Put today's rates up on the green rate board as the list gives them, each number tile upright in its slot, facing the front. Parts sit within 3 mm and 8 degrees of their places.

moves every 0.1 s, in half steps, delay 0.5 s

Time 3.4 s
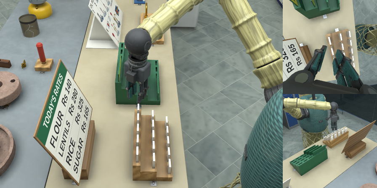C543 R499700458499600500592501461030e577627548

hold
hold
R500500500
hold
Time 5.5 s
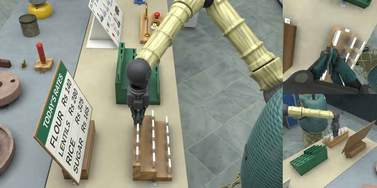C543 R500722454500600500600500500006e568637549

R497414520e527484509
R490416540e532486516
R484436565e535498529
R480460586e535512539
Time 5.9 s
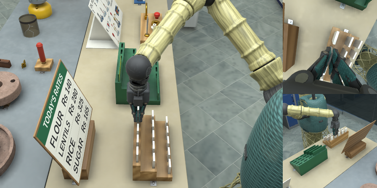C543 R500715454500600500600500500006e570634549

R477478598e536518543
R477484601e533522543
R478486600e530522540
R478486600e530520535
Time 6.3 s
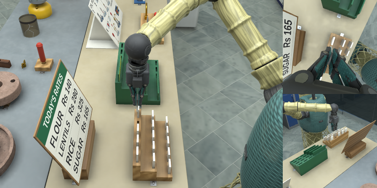C543 R498697463500600500600500500006e577632553

R477486598e526520531
R477486598e524520527
R478486600e522518526
R477486601e520518523
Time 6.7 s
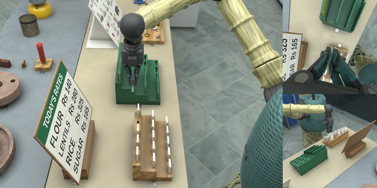C543 R493693485501600499600499500006e585637563

R476486599e515516519
R477486598502502499500e512516516
R478488600e511514514
R477494598e507516512
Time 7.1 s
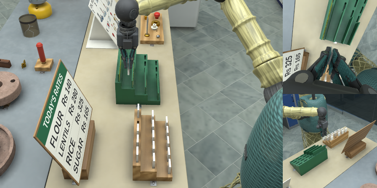C543 R488690508501600499600499500006e591642570

R477508595e505520514
R478528590e504524515
R482548569e502526516
R487562545e502528516
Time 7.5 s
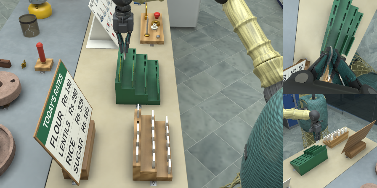C543 R483687533501600499600499499006e594645574

R493562523e500526513
R496552508
R498536501
R500520497
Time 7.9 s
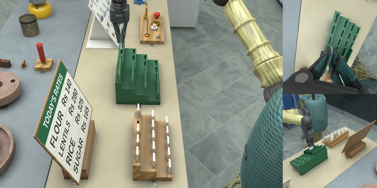C543 R479693550501600499600499499006e594651577

R500508497
hold
hold
hold
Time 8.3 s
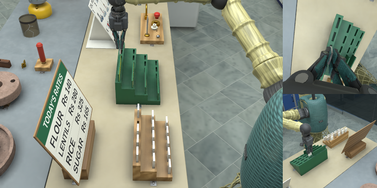C543 R478704553501600500600499499006e594655579

hold
hold
R500498497
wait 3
R503508498
R506518498501498502500
R504518499
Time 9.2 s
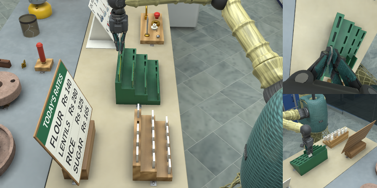C543 R478705553501600500600499499006e594655579

R502514499498500501500
R499518498
R500522497
R502520499
R500514500
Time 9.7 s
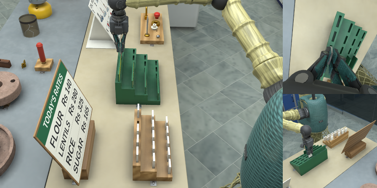C543 R479708553501600501600499500006e595656580

R499508498
Re500508503
hold
R502498499
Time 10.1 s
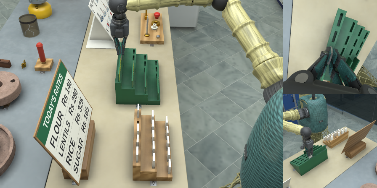C543 R479712553500600500600500499006e595658581

R502498499500500500524
hold
hold
R499498498
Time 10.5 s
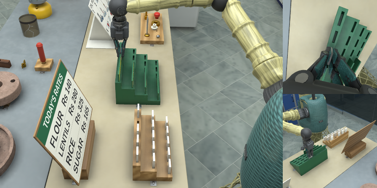C543 R478714553500600500600500499006e595659581

R499494498
R500480497
R500462497
R504440495
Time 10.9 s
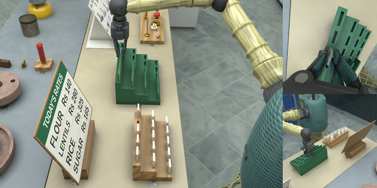C543 R479714553500600500600500499029e595659581

R509430488e503476490
R524446462e510482497
R538476435e516486501
R547502421e521492504
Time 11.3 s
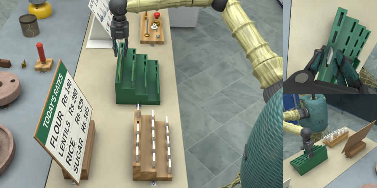C543 R478711553500600500600500499030e595657581

R551518413e519496505
R553526411e515498506
R553526411e511498504
R553526411e506496501
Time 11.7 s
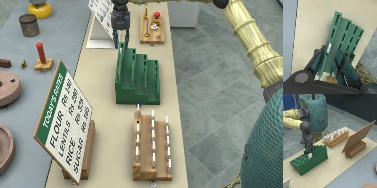C543 R483699545500600500600500499030e598653580

R553528411e503494498
R553528411499500498500e498492494
R553528411e494492492
R552526410e490490490
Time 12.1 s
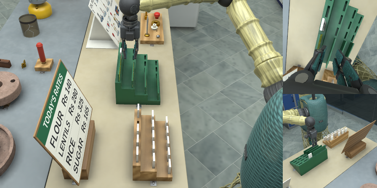C543 R493703528500600500600500499030e602652581

R553526411e486488488
R553528411e483484485
R553528411e478482481
R553530411e472482476
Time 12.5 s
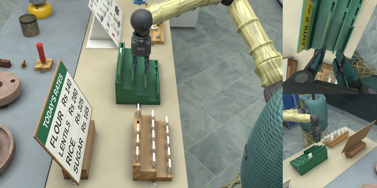C543 R505709509500600500600500499030e602650580

R550534414e469482473
R544540423e466486473
R537544439e467492477
R526546458e471500485
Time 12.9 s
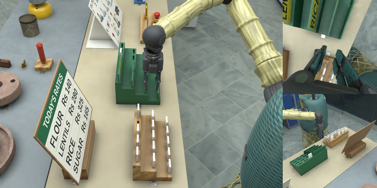C543 R517715490500600500600500499030e598646576

R516544472e474506489
R507534487e484510495
R502522496
R502510499
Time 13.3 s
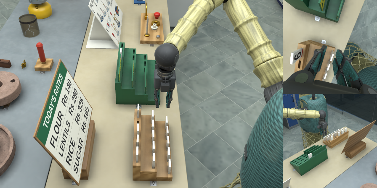C543 R528724471500600500600500499030e591642570

hold
hold
R500522497500500500494
R500542497500500500488
